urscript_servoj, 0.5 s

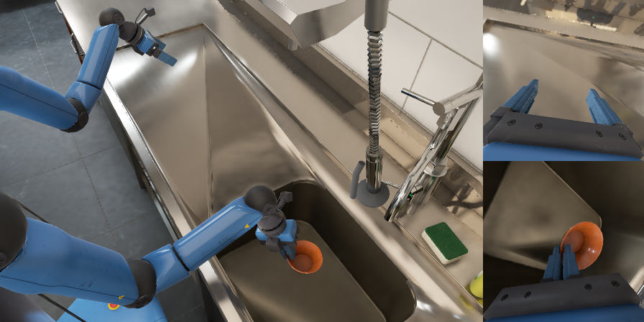R joints -4 16 88 -17 -89 138, 594 -249 233, 27 -27 -92, 64 -67 39, 8. L joints 41 26 96 26 -88 145, 594 529 397, 67 0 -74, -2 -100 -1, 94. Torso joints 716. Camera 250 -597 1155, 32 57 -76, 87 -50 0
servoj([-0.0619, 0.2831, 1.5375, -0.2944, -1.5520, 2.4036]) # right
rq_move(233) # right
servoj([0.7140, 0.4529, 1.6807, 0.4608, -1.5359, 2.5309]) # left
rq_move(0) # left
set_torso([0.716])

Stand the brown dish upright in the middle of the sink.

servoj([-0.0410, 0.3064, 1.1672, -0.3332, -1.2302, 2.5624]) # right
rq_move(254) # right
